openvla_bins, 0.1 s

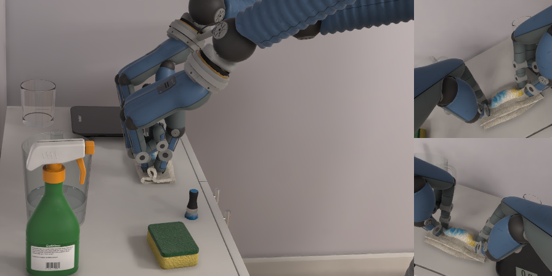R -133 -8 1527, 1 99 13, -98 3 -19, 0, tips 29 59 199, 35 85 201, 11 72 101, -18 68 90. L -113 48 1401, -7 86 51, 98 -3 19, 0, tips 26 -58 199, 31 -84 201, 11 -72 101, -19 -69 90. Camera 652, 10 -91 -40

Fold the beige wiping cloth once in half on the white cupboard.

128 128 128 128 128 128 0 127 118 131 126 139 132 128 128 133 128 126 132 128 128 128 128 128 128 0 127 139 132 126 115 133 128 129 133 129 130 132
